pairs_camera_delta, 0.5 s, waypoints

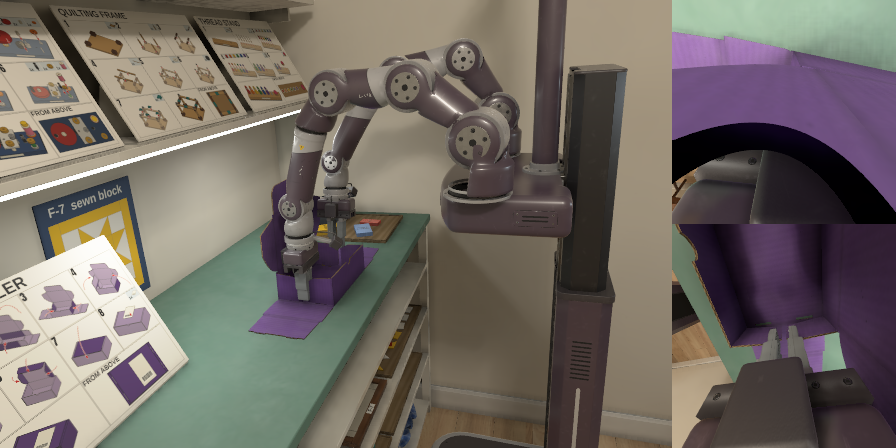R 3 51 1415, 2 98 19, -93 -5 36, 15. L -74 168 1234, 7 95 31, 37 -32 87, 6. Base. Camera 561, -8 -95 -31

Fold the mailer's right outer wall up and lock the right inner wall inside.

R: position x=+7 y=-49 z=+12 rotation rx=-1.3 ry=+4.1 rz=+0.7 grip=+8 | L: position x=+0 y=+2 z=+0 rotation rx=+0.7 ry=-0.1 rz=+0.1 grip=-5 | base forward=+0 left=+0 turn_left=+0.0
